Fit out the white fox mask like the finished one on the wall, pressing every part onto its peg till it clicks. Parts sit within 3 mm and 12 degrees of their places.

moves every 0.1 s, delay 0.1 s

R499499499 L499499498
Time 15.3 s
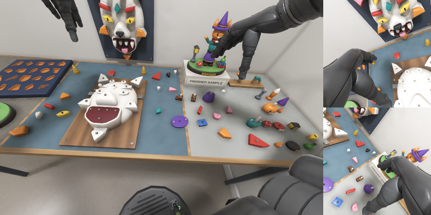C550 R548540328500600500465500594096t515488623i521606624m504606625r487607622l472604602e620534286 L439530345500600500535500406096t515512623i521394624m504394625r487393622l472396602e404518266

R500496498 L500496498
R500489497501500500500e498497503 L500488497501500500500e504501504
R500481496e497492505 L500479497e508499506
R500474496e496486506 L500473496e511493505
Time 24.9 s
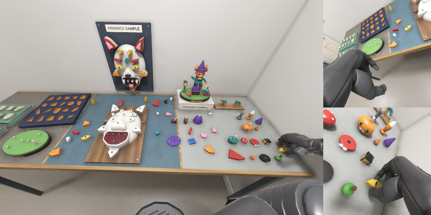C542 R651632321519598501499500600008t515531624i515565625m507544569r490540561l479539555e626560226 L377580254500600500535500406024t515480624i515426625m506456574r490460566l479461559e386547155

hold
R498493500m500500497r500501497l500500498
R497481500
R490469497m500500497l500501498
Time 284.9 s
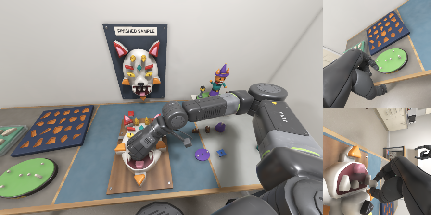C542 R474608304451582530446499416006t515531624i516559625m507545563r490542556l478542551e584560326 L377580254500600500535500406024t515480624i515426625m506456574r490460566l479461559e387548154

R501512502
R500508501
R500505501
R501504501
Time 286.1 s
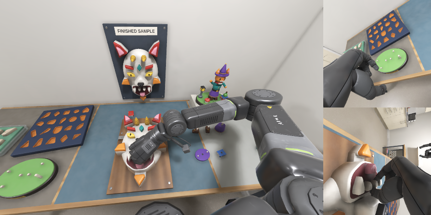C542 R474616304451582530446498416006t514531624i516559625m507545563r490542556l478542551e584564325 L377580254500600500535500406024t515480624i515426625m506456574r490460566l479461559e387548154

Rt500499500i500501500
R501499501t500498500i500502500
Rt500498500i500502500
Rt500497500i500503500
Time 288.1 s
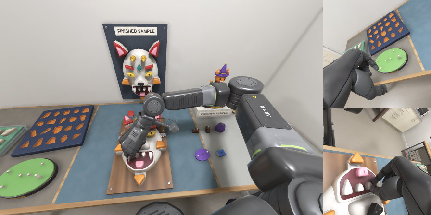C542 R473611304487599508445500416000t515537624i517554626m506543574r490540566l479539560e566556331 L377580253500600500535500406024t515480624i515426625m506456574r490460566l479461559e387548154

R498502501494500491500t500504500
R501503501t501503499i501495499
R502506501t501505498i501494498m500500498r500501498l500500498e498499500
R501510500m501500497r500500497l501500497
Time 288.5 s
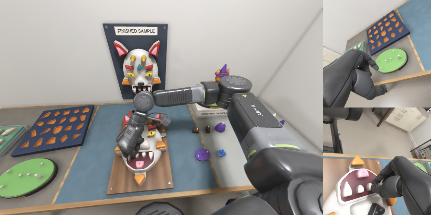C543 R473612304500600500445500416000t515540625i517551626m506543574r490540566l479539560e560556332 L377580254500600500535500406024t515480624i515426625m506456574r490460566l479461559e388548154

R501514500t501510497i501490497r500500497
R501516500t502514495i503486494m500500497r500500497l501501498
R501517500t501508498i502492497r500501498
hold
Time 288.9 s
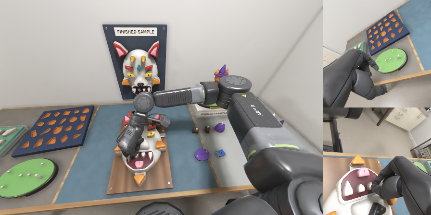C542 R472613305500600501445501416000t515539624i518549625m507543571r490540563l479539557e559556333 L377580254500600500535500406024t515480624i515426625m506456574r490460566l479461559e387548155

hold
Ri499493497
R501517499m500500501r500500501
R501518499
R502519500
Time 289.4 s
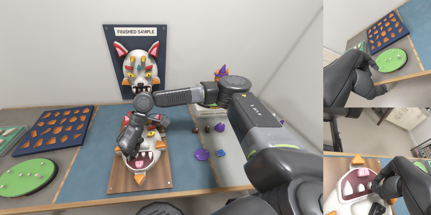C542 R472613305500600501445501416000t515539624i518550625m506543570r490541562l479540556e558556333 L377580254500600500535500406024t515480624i515426625m506456574r490460566l479461559e387548155

R502520500
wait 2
R502520500
R503521500
hold
R502521500
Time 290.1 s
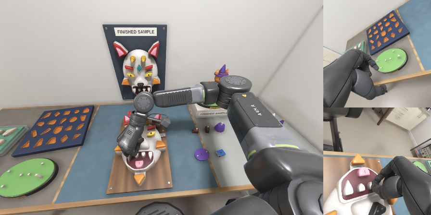C542 R472613305500600502445501417000t515540624i517550625m506543571r490541563l479540556e559556333 L377580254500600500535500406024t515480624i515426625m506456574r490460566l479461559e387548155

hold
hold
R502509500
R502498500
R501486500
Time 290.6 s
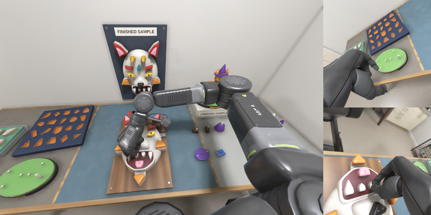C542 R473613305500600501445501416000t514539624i517550625m506543571r490541563l479540556e559556333 L377580254500600500535500406024t515480624i515426625m506456574r490460566l479461559e387547155

R502479500i501493498e503488500
R502483500t502509497i501492497
R502493500t501510497i501490497m500500499r500500499
Rt501511497i501489496
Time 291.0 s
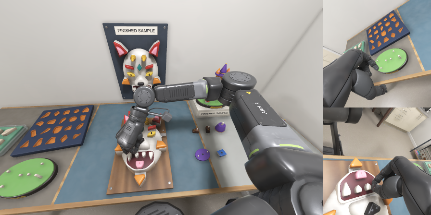C543 R474606304500600500445500416000t514540624i517550625m506543571r490541563l479540556e560553333 L377580253500600500535500406024t515480624i515426625m506456574r490460566l479461559e387548154

Rt502512496i502488495
Rt502508498i501495498
Rt502511497i501491497
R500502500t502512496i501490496m500500497r500500497l500500498
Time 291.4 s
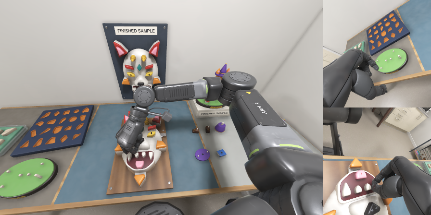C543 R474606304500600500445500416000t514541624i517551625m506543570r490541562l479540556e560553332 L377580253500600500535500406024t515480624i515426625m506456574r490460566l479461559e387548154

R498508498t502504499i501496499
R496513497r500501498
R497513498t502503498m500501499
R499510500m500501500
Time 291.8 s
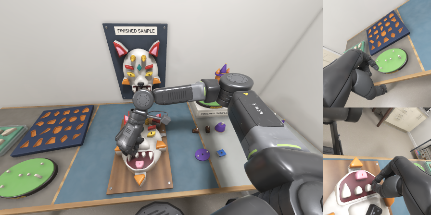C543 R472610303500600500445500416000t514541625i517551626m506543567r490541559l479540554e559554333 L377580253500600500535500406024t515480624i515426625m506456574r490460566l479461559e387548154

R502509501t501504498m500500501r500500501
R502509501i501497499l500500501
R503510501t502510496i502490496m500500501
R503513501t503522490i504478489
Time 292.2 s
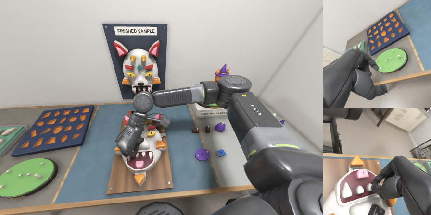C542 R472612303500600500445500416000t514540624i518551625m506543568r490541560l479540555e559556333 L377580254500600500535500406024t515480624i515426625m506456574r490460566l479461559e387548154

R503515501m500501499r499500499l500500499
R503517501t504523489i504478488m500500498r499501498l500501498
Rt505523489i506477487
Rt505523489i506475486m500500498r500501498
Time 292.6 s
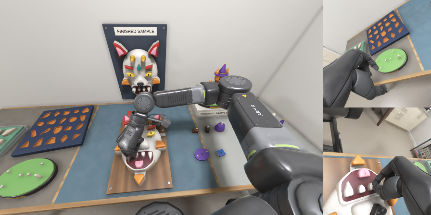C542 R472613304499600501445501416000t512544622i517550625m506544567r490542559l478541554e559556333 L377580254500600500535500406024t515480624i515426625m506456574r490460566l479461559e387548155

Rt506524488i506474485l500500499
Rt506525488i506472484m500501498
Rt507526488i507471484r500500499l500500499
R501505500t505518493i504479490m501500500r499500500
R504488501t503487505i499511503m500499505r500500502l501500502e504491499
R514478504t502457505i497546502m500498508r500498507l501498506
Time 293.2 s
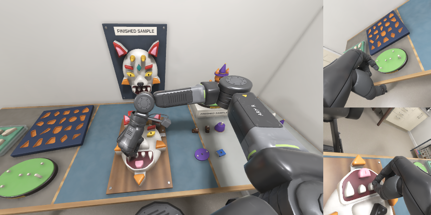C542 R473612304500600501445501416000t511544622i517550625m506545565r489542558l478541552e559556333 L377580254500600500535500406024t515480624i515426625m506456574r490460566l479461559e387547155

R529475508t501446501i497551500m500499508r501499505l500499504
R544482511t502456497i499543496m500500502
R553483514m500500502r500500502l500500502e550492486
R557481516m500500502
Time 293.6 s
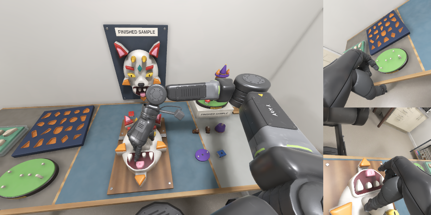C542 R486605307500600500445500416065t514492624i514601625m506543572r490541563l478540557e570553331 L377580254500600500535500406024t515480624i515426625m506456574r490460566l479461559e387548154

R558481516r500500502
R558480517r500500502l501500501
R559481517l501500501e547496471
R560481517e543495469
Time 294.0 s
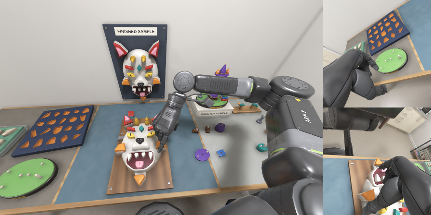C542 R508597313499600500445500416071t515488623i515604624m506543574r490541566l479539559e591551322 L377580254500600500535500406024t515480624i515426625m506456574r490460566l479461559e387548154

R559481516e539496468
R554482516e530497472
R548484515
R541487513
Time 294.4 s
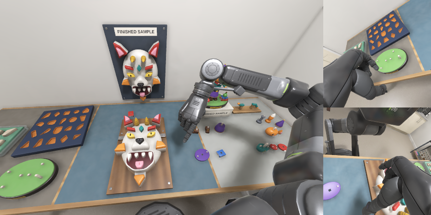C542 R530590319499600500445500416071t515488623i515604624m506543574r490541566l479539559e607549309 L377580254500600500535500406024t515480624i515426625m506456574r490460566l479461559e387548154

R535488511
R524492508
hold
R502499502
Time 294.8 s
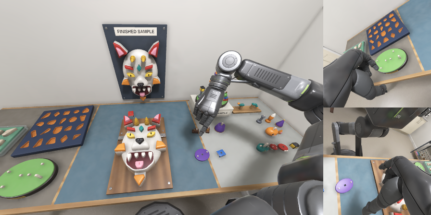C542 R543586323499600500445500416071t515488623i515604624m506543574r490541566l479539559e614550302 L377580254500600500535500406024t515480624i515426625m506456574r490460566l479461559e387548154

hold
hold
hold
hold
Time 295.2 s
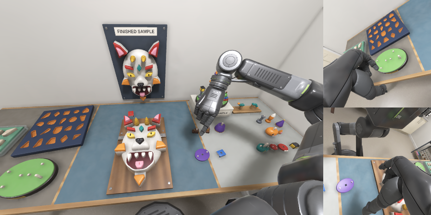C542 R543586323500600500445500416071t515488623i515604624m506543574r490541566l479539559e614550302 L377580254500600500535500406024t515480624i515426625m506456574r490460566l479461559e387548154

R499500501
hold
hold
hold
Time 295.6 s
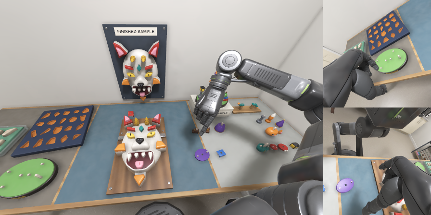C542 R543586323500600500445500416071t515488623i515604624m506543574r490541566l479539559e614550302 L377580254500600500535500406024t515480624i515426625m506456574r490460566l479461559e387548154

hold
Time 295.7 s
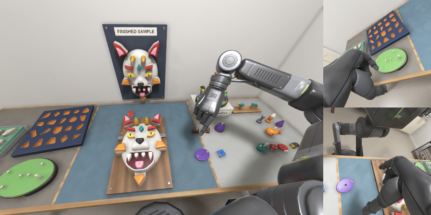C542 R543586323500600500445500416071t515488623i515604624m506543574r490541566l479539559e614550302 L377580254500600500535500406024t515480624i515426625m506456574r490460566l479461559e387548154

hold
hold
hold
hold
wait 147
done
